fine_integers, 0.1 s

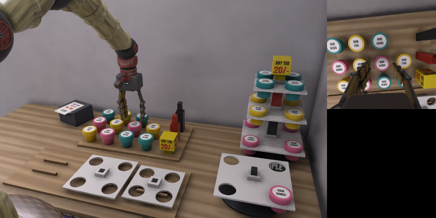R 729 99 104, 1 0 -100, 9 -100 0, 68. Base. Camera -122 -487 618, 80 42 -43, 45 -89 -4
72922,9872,10358,31341,1479,82,6843,0,0,0

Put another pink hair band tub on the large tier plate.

72902,9599,10373,31354,1476,86,6844,20,21,0
